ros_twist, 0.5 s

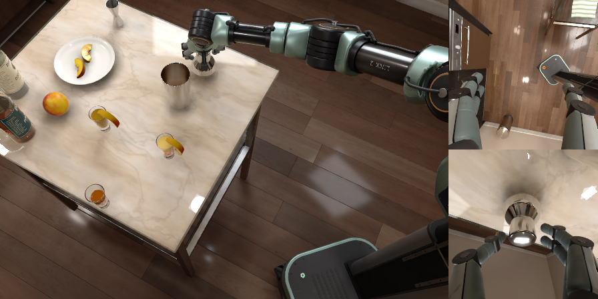R 383 -789 87, -7 -41 -91, 98 -17 0, 57, tips 0 -38 146, 12 36 147, -12 37 146. L 306 328 517, 24 -8 -97, -64 -76 -9, 126, tips 0 75 145, 12 -74 147, -12 -74 147. Camera 561 -21 1039, -14 -41 -90, -96 29 1

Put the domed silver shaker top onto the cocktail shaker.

right_twist: {linear: {x: -0.002, y: -0.003, z: -0.014}, angular: {x: -0.01, y: 0.00, z: 0.07}}
right_gripper: {position: 0.057}
right_thumb: {thumb_x: 0.000, thumb_y: 0.000, thumb_z: 0.000}
right_index: {index_x: 0.000, index_y: 0.000, index_z: 0.000}
right_middle: {middle_x: 0.000, middle_y: 0.000, middle_z: 0.000}
left_twist: {linear: {x: 0.000, y: 0.000, z: 0.000}, angular: {x: 0.00, y: 0.00, z: 0.00}}
left_gripper: {position: 0.126}
left_thumb: {thumb_x: 0.000, thumb_y: 0.000, thumb_z: 0.000}
left_index: {index_x: 0.000, index_y: 0.000, index_z: 0.000}
left_middle: {middle_x: 0.000, middle_y: 0.000, middle_z: 0.000}
